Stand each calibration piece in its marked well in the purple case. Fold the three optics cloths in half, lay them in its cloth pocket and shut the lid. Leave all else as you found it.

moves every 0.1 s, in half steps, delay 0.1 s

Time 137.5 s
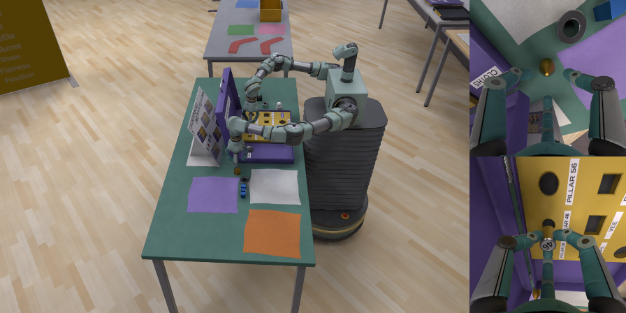C542 R519822691495600499583503444020t500482646i516509647m485509646e561755750 L498821601500600500492500400058t500537647i532481647m468481647e566764583

R504496504t501513494
Rt501513494
Rt501513494
Rt501513494
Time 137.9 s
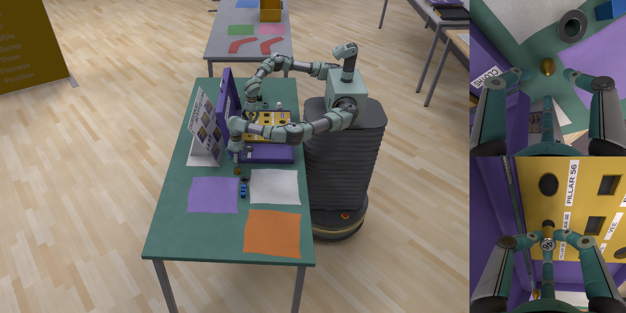C542 R519822691495600499583503444020t500482646i516509647m485509646e561755750 L498821602500600500492500400058t500537647i532481647m468481647e566764583

R502498502t501513494
R502500502t501513494
R502504504t501513494
R502506504t501513494
R502508506t501513494
R502506506t501513494i482488489
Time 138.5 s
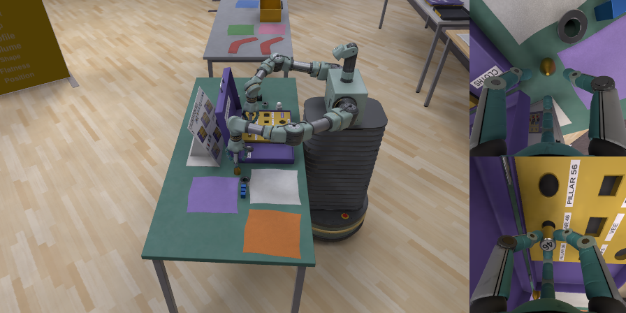C542 R519824691495600499583503444020t500482646i516509647m485509646e561756751 L498821602500600500492500400058t500537647i532481647m468481647e566764583

R502504506t501513494
Rt501513494
R502500502t501513494
R502498502t501513494
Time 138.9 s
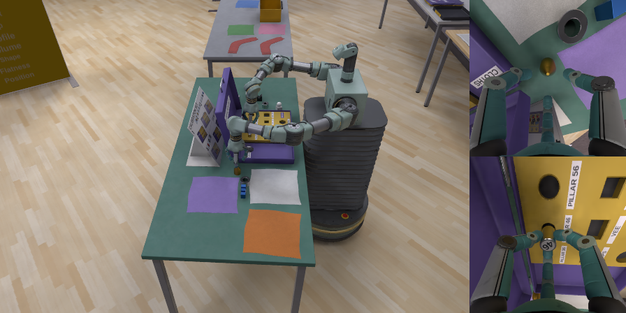C542 R519825692495600499583503444020t500482646i516510647m485509646e561757751 L498821602500600500492500400058t500537647i532481647m468481647e566764583

Rt501513494
Rt501513494
Rt501513494
Rt501513494
Rt501513494
R502494502t501513494
R502496502t501513494m514493493
R502500502t501513494
R504506502t501513494
R504508502t501513494
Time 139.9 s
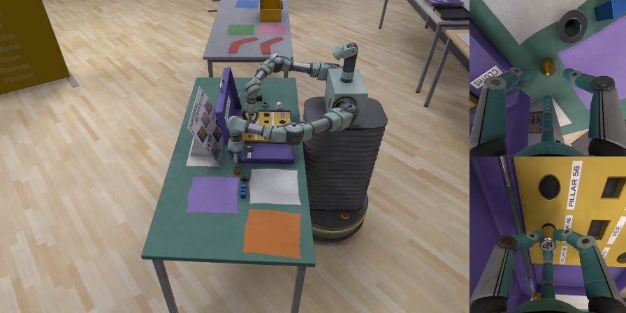C542 R518826692495600499583503444020t500482646i516510647m485509646e561757751 L498821602500600500492500400058t500537647i532481647m468481647e566764583

R504508502t501513494
R502506502t501513494
R502506502t501513494
R502506502t501513494
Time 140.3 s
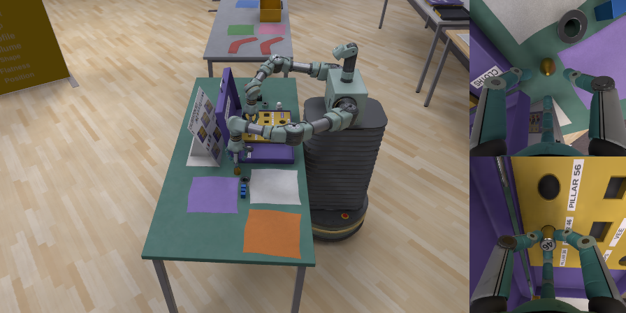C542 R518828692495600499583503444020t500482646i516510647m485509646e560759751 L498821602500600500492500400058t500537647i532481647m468481647e566764583

R504506502t501513494
R504504502t501513494
R502504502t501513494
R502502502t501513494
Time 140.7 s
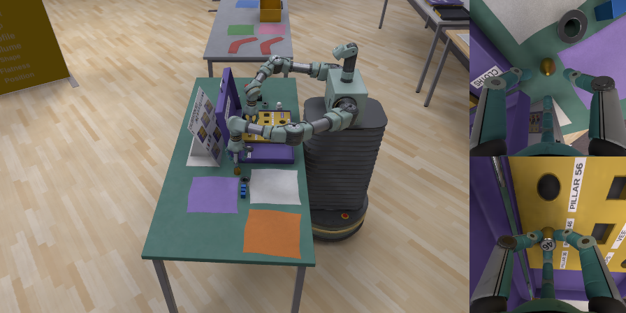C542 R519829692495600499583503444020t500482646i516510647m485509646e560760751 L498821602500600500492500400058t500537647i532481647m468481647e566764583

R502502502t501513494
R504502502t501513494
R504502502t501513494
Rt501513494
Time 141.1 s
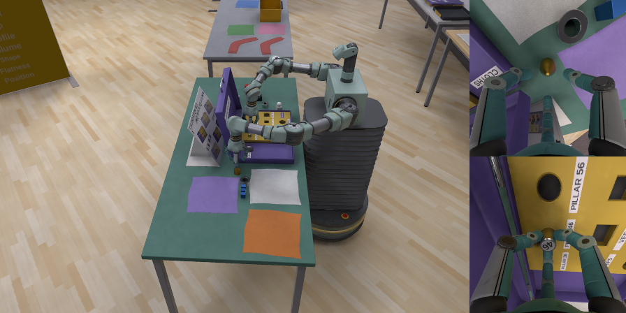C542 R519831692495600499583503444020t500482646i516510647m485509646e560760751 L498821602500600500492500400058t500537647i532481647m468481647e566764583

Rt501513494
Rt501513494
Rt501513494
Rt501513494
Rt501513494
R502500502t501511495i484489491m513494494
Rt501505498i492495497m506497498
R502498502t500499500i501500500m499500500
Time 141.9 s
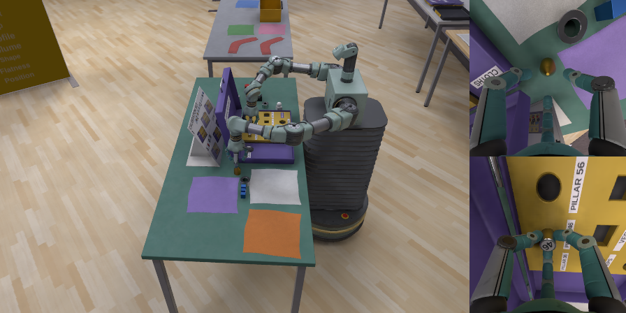C542 R518831692495600499583503444020t500482646i516510647m484509646e560761751 L498821602500600500492500400058t500537647i532481647m468481647e566764583

Rt500498500i502501500m499501500
Rt500497500i503501500m498502500
Rt500497500i503502500m497502500
Rt500493500i507504500m493504500
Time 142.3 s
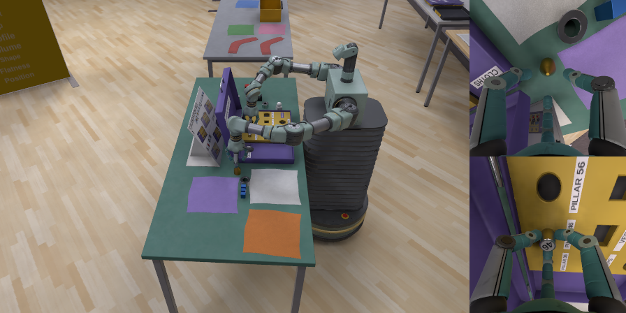C542 R518831692495600499583503444026t500479647i519511647m482510647e560761751 L498821602500600500492500400058t500537647i532481647m468481647e566764583

Rm494503500
Ri504502499
Ri500500499m499501500
R504484502t500493500i505503500m494504500 L502500502
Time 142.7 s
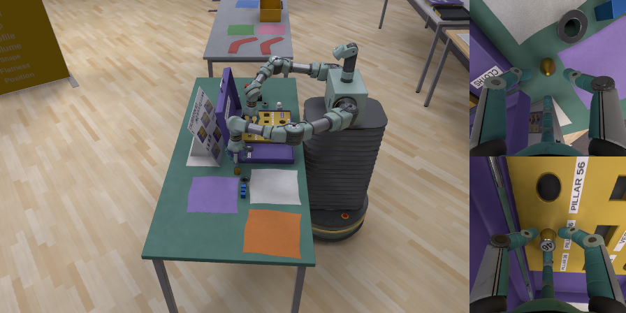C542 R518831692495600499583503444039t500473647i524514647m476514647e560761751 L498821602500600500492500400058t500537647i532481647m468481647e566764583

R504466502 L502506502
R506442506 L504516504
R509426511i502501500m498501500 L504522502
R512428529 L504526502
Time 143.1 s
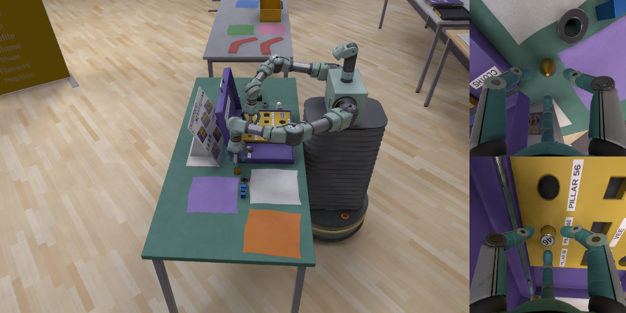C542 R519824692495600499583503444051t500466647i529517647m471517647e561755752 L498823602500600500492500400058t500537647i532481647m468481647e566765582

R513446549 L502526502
R515468573500500498500 L502526504
R516484589 L502528504
R517490599502498496500 L504528502
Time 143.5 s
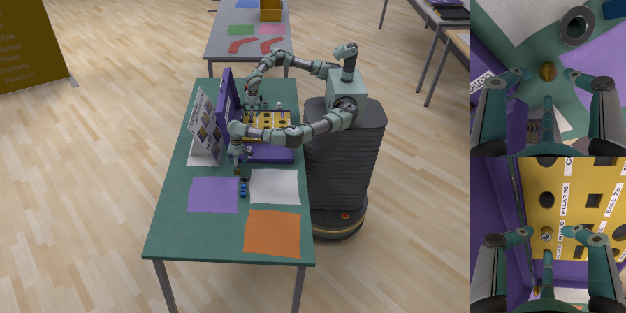C542 R521815702495600499583503444052t500466647i529517647m471517647e565750763 L498829602500600500492500400058t500537647i532481647m468481647e566769582

R519494601 L504526502
R519494599 L504524500
R519494599500500498500 L504520502
R519494599 L504516502
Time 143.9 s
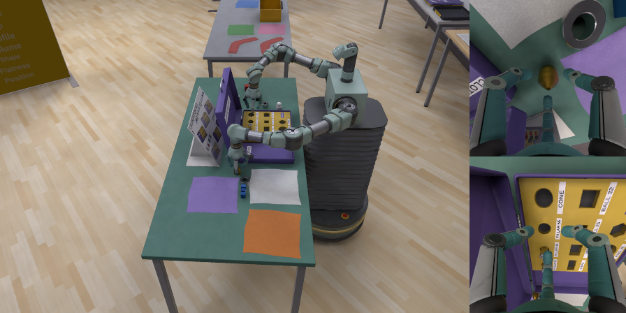C542 R524814720497600499583502445052t500466647i529517647m471517647e571749778 L498834602500600500492500400058t500537647i532481647m468481647e566772582

R519494601502502496500 L502510502
R519494601 L502504502
R517494599502500496500 L502500502
R507496596
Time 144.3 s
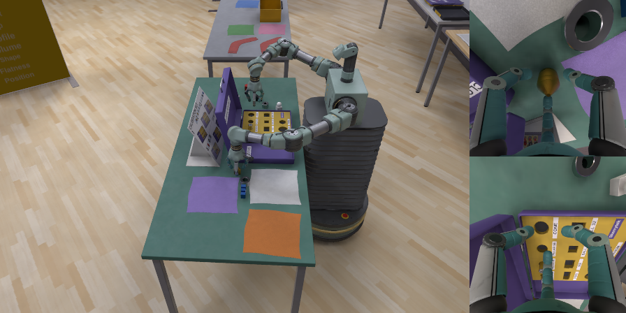C542 R527814739499600499583501444052t500466647i529517647m471517647e578748791 L498836602500600500492500400058t500537647i532481647m468481647e566773582

R494496591
R474498584
R455500577
R441500572
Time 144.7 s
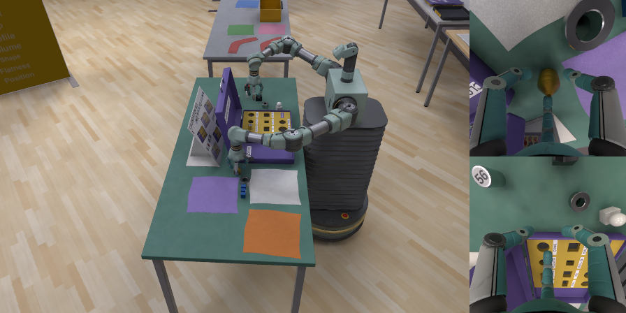C542 R525814755500600499583500444052t500466647i529517647m471517647e582749796 L498836602500600500492500400058t500537647i532481647m468481647e566773582

R433500571
R431502569
R432504567
R438508558
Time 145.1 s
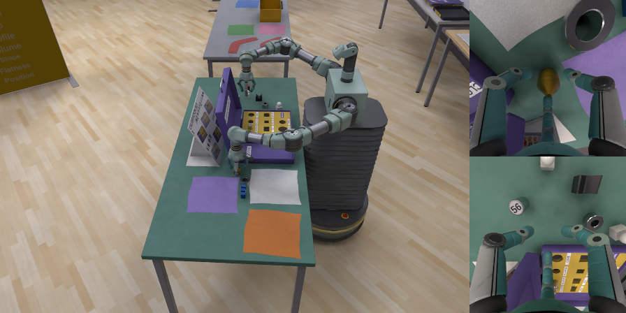C542 R512814768500600499583499444052t500466647i529517647m471517647e578751792 L498836602500600500492500400058t500537647i532481647m468481647e566773582

R445514542
R458518525
R469516514
R482508507
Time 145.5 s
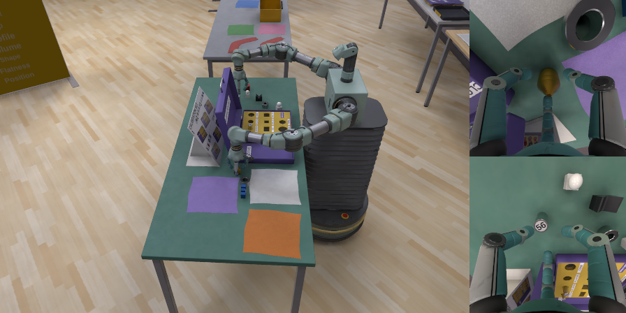C542 R502817776500600499583499444052t500466647i529517647m471517647e572756784 L498836602500600500492500400058t500537647i532481647m468481647e566773582

hold
hold
hold
hold
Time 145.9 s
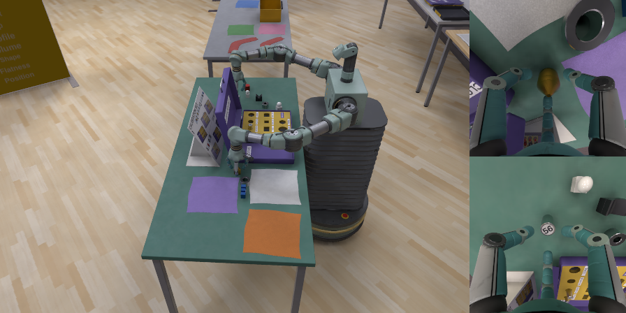C542 R500818776500600500583500444052t500466647i529517647m471517647e571756783 L498836602500600500492500400058t500537647i532481647m468481647e566773582

hold
R504498500
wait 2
R504506500
R504516500 L502498500500498500500
R506528500
R506536500
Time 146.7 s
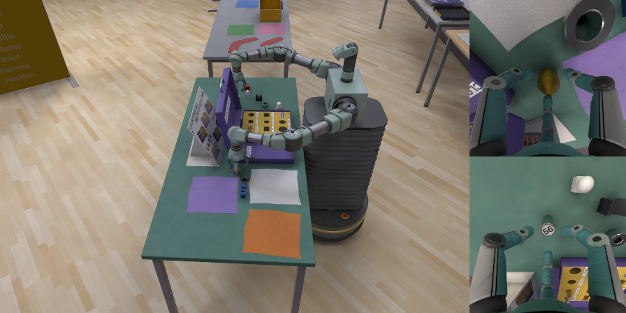C542 R500820776500600500583500444052t500466647i529517647m471517647e571758783 L498837602500600500493500400058t500537647i532481647m468481647e566773582

R506542500 L504496500
R504542500
R504536500
R504530500
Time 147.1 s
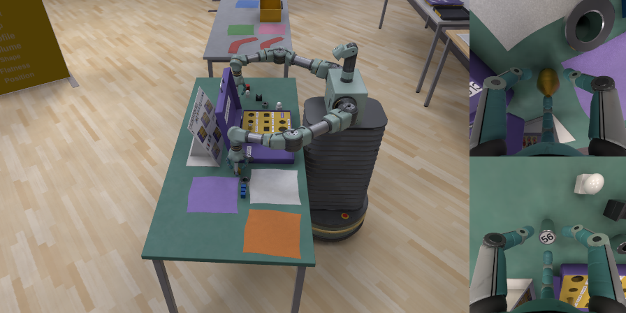C542 R500828776500600500583500444052t500466647i529517647m471517647e571762784 L498836602500600500493500400058t500537647i532481647m468481647e566773582

R504520500500502500500
R504514500
hold
hold
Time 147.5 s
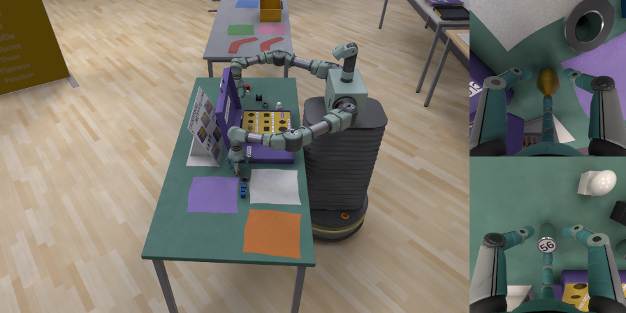C542 R500832776500600500583500444052t500466647i529517647m471517647e570764784 L498836602500600500493500400058t500537647i532481647m468481647e566773582

hold
R504498500t500504500i496497500m504498500 Lt500495500i496502500m504502500
Rt500505500i495497500m505497500 Li495503500m505503500
Rt500505500i495497500 Lt500494500
Rt500505500i495497500m505497500 Lt500494500i495503500m505503500
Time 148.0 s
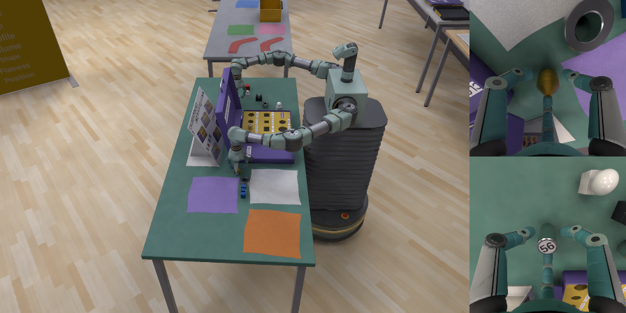C542 R500833776500600500583500444043t500470647i526515647m474515647e570764784 L498836602500600500493500400050t500532647i529483647m471483647e566773582

Rt500505500i495497500m505497500 Lt500494500i495503500m505503500
Rt500505500i495497500m505497500 Lt500494500
Rt500505500i495497500m505497500 Lt500494500i495503500m505503500
Rt500505500i495497500m505497500 Lt500499500i495503500m505503500
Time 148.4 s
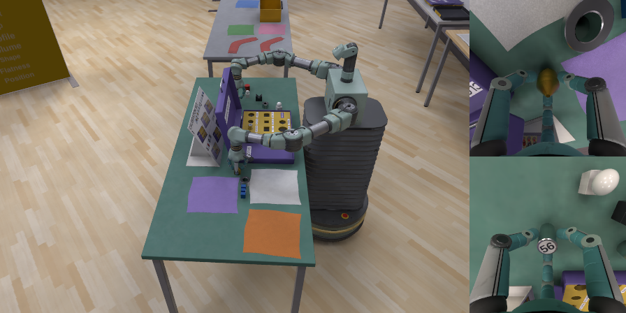C542 R500833776500600500583500444031t500476647i520511647m480512647e570764784 L498836601500600500493500400038t500526647i523486647m476486647e566773582

Rt500500499i499499500m502498500 Li495503500m505503500
Rt500506497i491495496m508495496 Lt500494498i495503498m505503498
Rt500512494i484491491m516491491 Lt500487495i488507494m512507494
Rt500517492i479488487m521488487 Lt500481492i481511489m519511489
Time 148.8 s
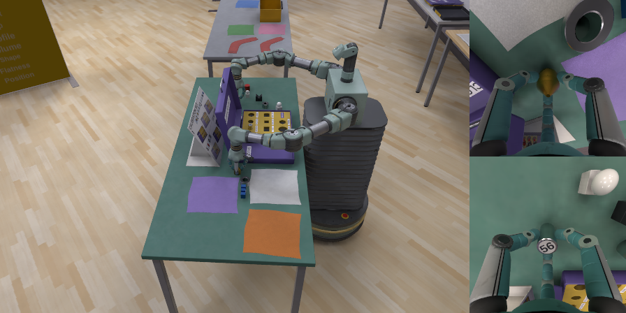C542 R500833776500600500583500444027t500478646i518510647m482511647e570764784 L498836601500600500493500400033t500525647i521488647m479488647e566773582

Rt500516493 Lt500481492i480512489m520511489
Rm520489489
Rm519489489
Lm519512489
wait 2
R504478500
R504458500
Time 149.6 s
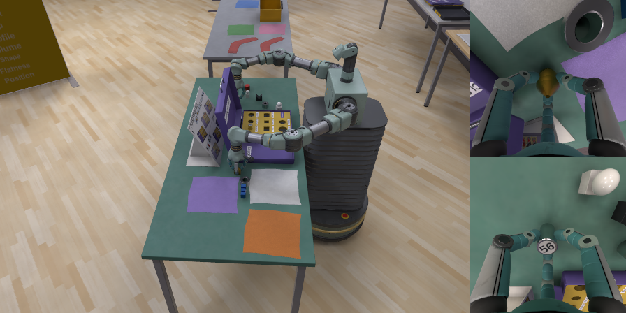C542 R500833776500600500583500444026t500478646i518510646m482510646e570764784 L498837601500600500493500400032t500524647i521488646m479488646e566773582

R508432497
R515420491
R533428480
R552448466
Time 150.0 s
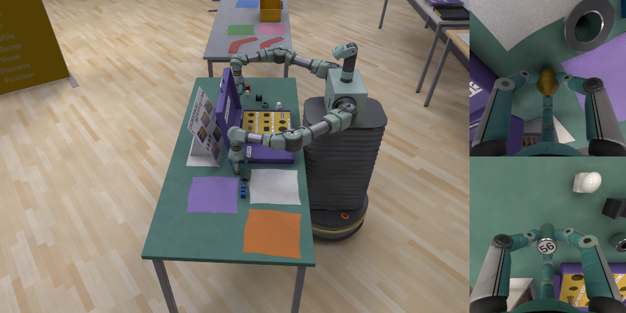C542 R501821775500600500583500444026t500478646i518510646m482510646e573756786 L498837601500600500493500400032t500524647i521488646m479488646e566773582

R569470453
R578482446
R582490442
R582490440
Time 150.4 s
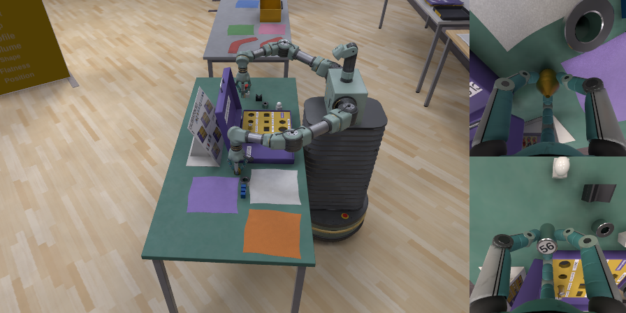C542 R513816767499600500583501444026t500478646i518510646m482510646e580751795 L498837601500600500493500400032t500524647i521488646m479488646e566773582

R572492435
R555492430e497488492
R533496420
R514496411
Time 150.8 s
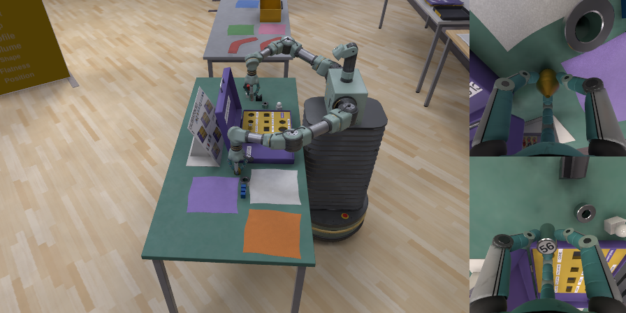C542 R525816754499600500583501444026t500478646i518510646m482510646e581749796 L498837602500600500493500400032t500524647i521488646m479488646e566773582

R499498404
R493498402
R489500403
R489498403i481488489m519488489
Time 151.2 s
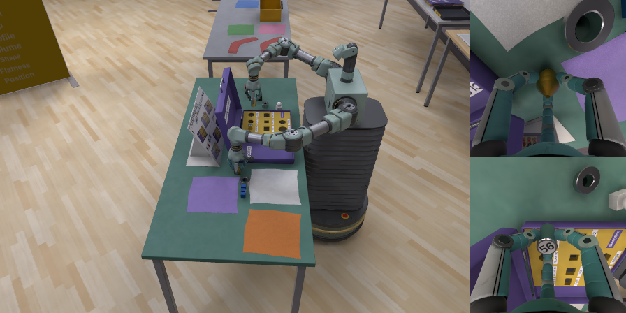C542 R524816737500600500583500444026t500478646i518510646m482510646e574749784 L498837602500600500493500400032t500524647i521488646m479488646e566773582

R489500403
R490504407
R490514420
R490520439
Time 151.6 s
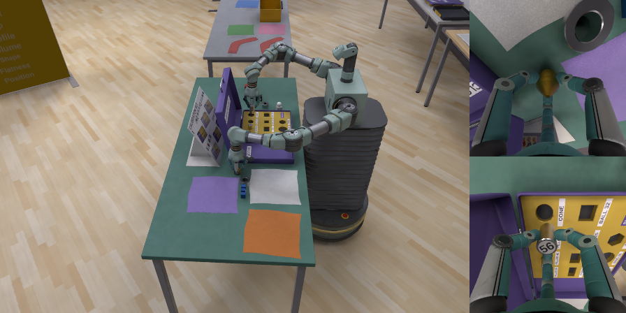C542 R522818719500600500583500444026t500478646i518510646m482510646e567751771 L498837601500600500493500400032t500524647i521488646m479488646e566773582

R493520458
R494516472
R499506486
R502500494
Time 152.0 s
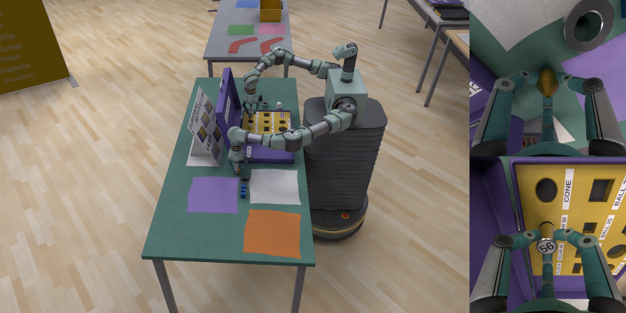C542 R520822711500600500583500444026t500478646i518510646m482510646e564753765 L498837601500600500493500400032t500524647i521488646m479488646e566773582

hold
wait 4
R502496504
hold
hold
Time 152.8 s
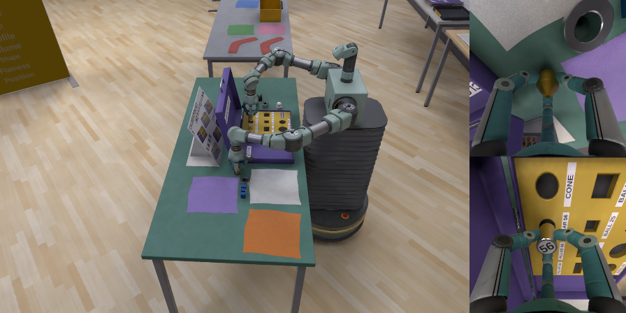C542 R520822710500600500583500444026t500478646i518510646m482510646e564753765 L498837601500600500493500400032t500524647i521488646m479488646e566773582

R502494504 Lt500483493m519513489
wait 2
R504496502
R504498502
R504500502
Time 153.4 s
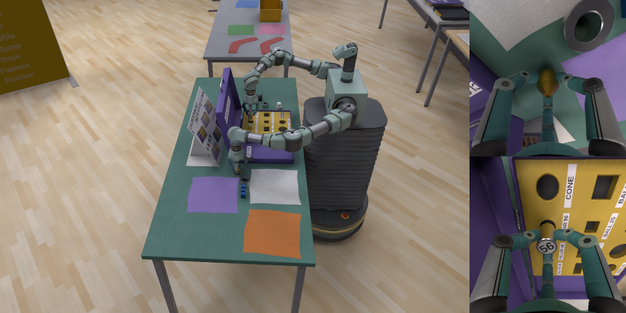C542 R520822710500600500583500444026t500478646i518510646m482510646e564753765 L498837601500600500493500400032t500524647i521488646m479488646e566773582

R502502502
R502504502
R504504502
R504506502
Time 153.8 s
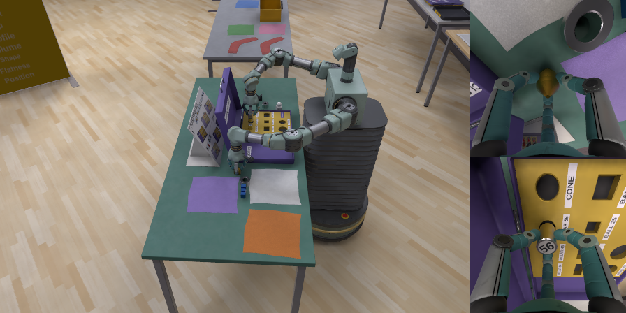C542 R520824711500600500583500444026t500478646i518510646m482510646e564754765 L498837601500600500493500400032t500524647i521488646m479488646e566773582

R504506502
R502506502
R502506502
R502506502
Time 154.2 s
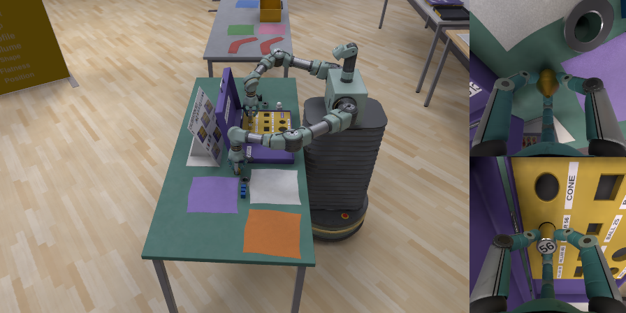C542 R520825710500600500583500444026t500478646i518510646m482510646e564756765 L498837601500600500493500400032t500524647i521488646m479488646e566773582

R502506502
R502506502
R504504502i481487489m518487489
R504502502
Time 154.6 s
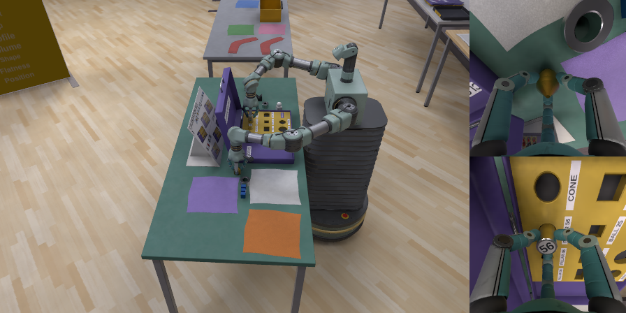C542 R520828710500600500583500444026t500478646i518510646m482510646e564757765 L498837601500600500493500400032t500524647i521488646m479488646e566773582

R504502502
R502502502
R502502502
R502500502
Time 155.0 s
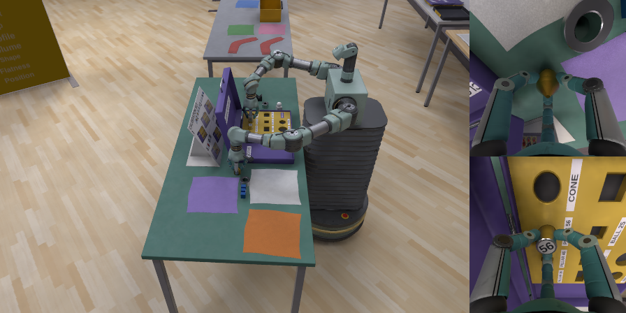C542 R520829710500600500583500444026t500478646i518509646m482510646e564758765 L498837601500600500493500400032t500524647i521488646m479488646e566773582

R502500502
hold
hold
Rt500508497i490494495m510494495
Rt500499500i499500500m501500500 Li481513489
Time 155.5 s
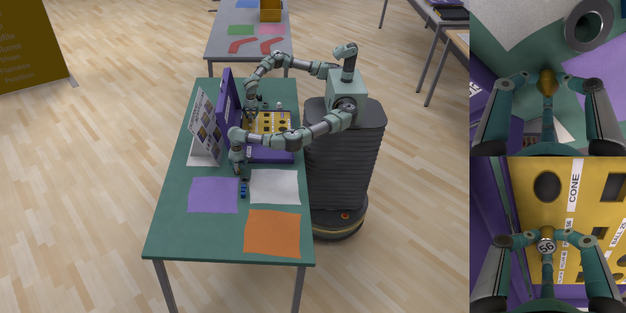C542 R520829710500600500583500444026t500478646i518509646m482510646e564758765 L498837601500600500493500400032t500524647i521488646m479488646e566773582

Rt500498500i501501500m499501500
Rt500497500i502501500m498501500
Rt500497500i503501500m497501500
Rt500493500i508504500m493504500
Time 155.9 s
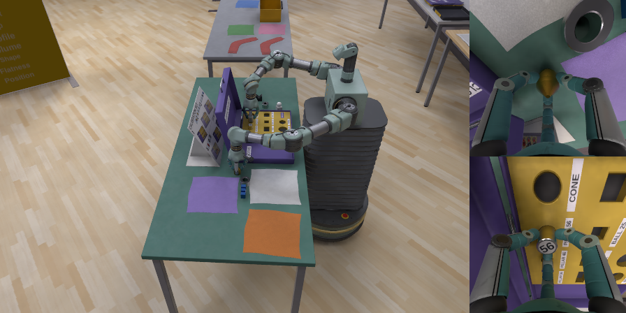C542 R520829710500600500583500444031t500475646i520511647m480512647e563758765 L498837601500600500493500400032t500524647i521488646m479488646e566773582

R504498502t500495500
Ri505503500
R504494502 L504492502
R504478502 L504476502
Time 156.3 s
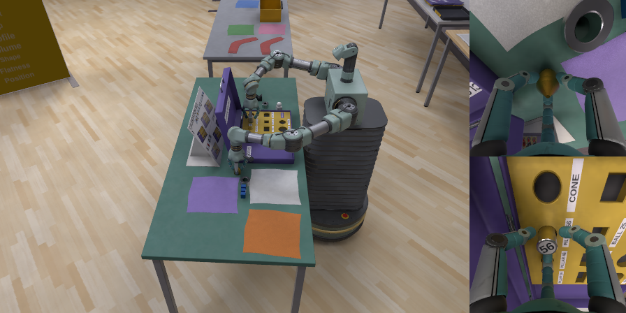C542 R520829711500600500583500444045t500469646i527515647m474515647e564758765 L498837601500600500493500400032t500524647i521488646m479488646e566773582

R504458504 L506456502
R507434510 L512430505
R509422519 L525414512
R511434543 L542422527
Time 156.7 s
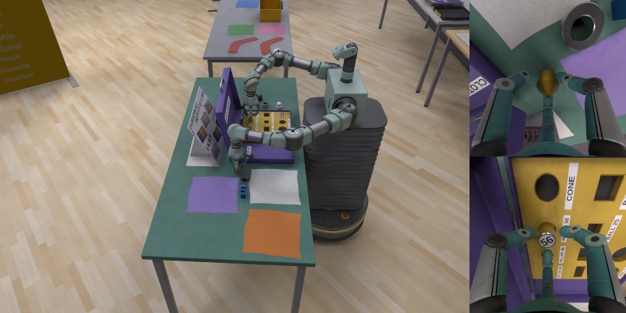C542 R520821711500600500583500444046t500469646i527515647m473515647e565752767 L499829602500600500493500400032t500524647i521488646m479488646e568767580

R513456569 L561442542
R512480591500498498500 L576464553
R509490604 L584474560
R509496608 L586478562
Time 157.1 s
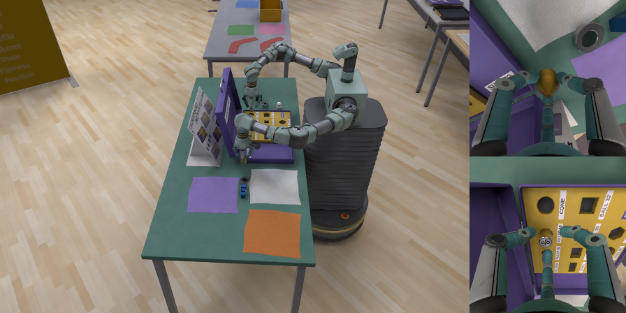C542 R522814724500600500583500444046t500469646i527515647m473515647e571748778 L510819609500600500493500400032t500524647i521488646m479488646e573763574

R512496609 L589480564
R511496607 L583480566502502500500
R511496607 L573482571
R509498608 L552486585502508498500
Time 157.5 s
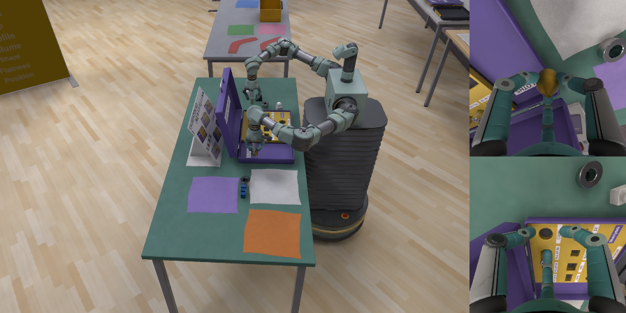C542 R524814744500600500583499444046t500469646i527515647m473515647e579748791 L525816621499600500493500400032t500524647i521488646m479488646e575763571

R507498608 L533490596500514498500
R499498608 L519494603500518498500
R491498607 L513494605500518500500
R483500605 L511494607502518500500
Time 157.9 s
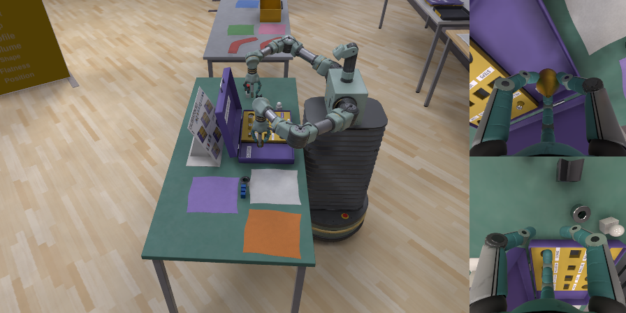C542 R524814764501600499583499444046t500469646i527515647m473515647e586749800 L531816638500600500484500401032t500524647i521488646m479488646e568762581

R479502604 L509492608502518500500
R479502602 L509494606500518500500
R479504600 L509494606500518500500
R484508585 L511494605500518500500
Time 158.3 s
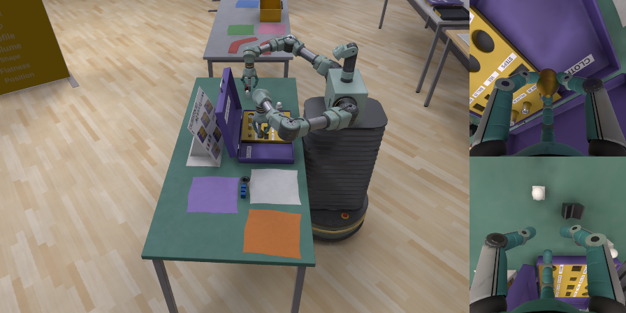C542 R520814783501600499583499444046t500469646i527515647m473515647e588751803 L532815658500600500473500404032t500524647i521488646m479488646e559762596

R490516565 L511494605502518500500
R497522540 L511494605502518502500
R502522522 L509494604502518502500
R503514508 L509492604500518500500
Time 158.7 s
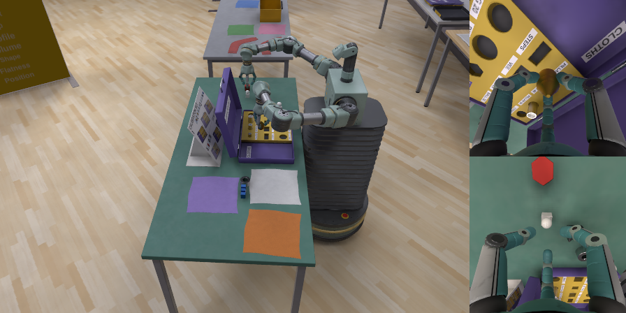C542 R517818795501600499583499444046t500469646i527515647m473515647e588754804 L534815679500600500462500407032t500524647i521488646m479488646e554761613

R502504502 L511492603500518500500
R502498498 L511494605500518500500
L509494604502516502500
L503496602502516502500
